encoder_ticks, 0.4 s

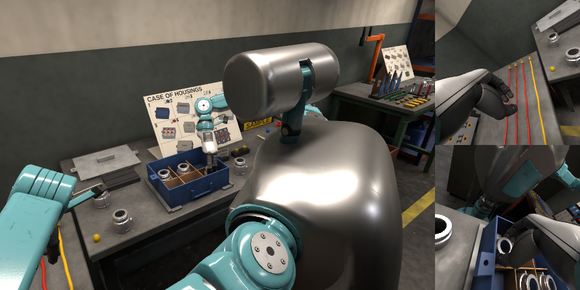R joints 115 63 -114 104 132 -77 -93, 404 -266 925, 0 1 -100, -55 84 1, 36, tips 15 21 124, 21 72 125, 4 72 125. L joints 130 74 -105 129 74 -74 57, 472 299 1033, 0 0 -100, -100 0 0, 15, tips 15 -31 124, 21 -62 125, 4 -62 125. Torso joints 247. Base. Camera 15 480 1463, 39 -80 -47, -90 -44 0
3355,2761,753,3227,3553,1176,992,36,15,21,124,21,72,125,4,72,125,3528,2890,851,3512,2890,1205,2696,15,15,-31,124,21,-62,125,4,-62,125,247,0,0,2048

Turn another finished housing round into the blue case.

3348,2759,754,3225,3551,1179,989,23,15,20,124,21,71,125,4,71,125,3526,2890,850,3512,2889,1207,2696,16,15,-31,124,21,-61,125,4,-61,125,248,0,0,2048
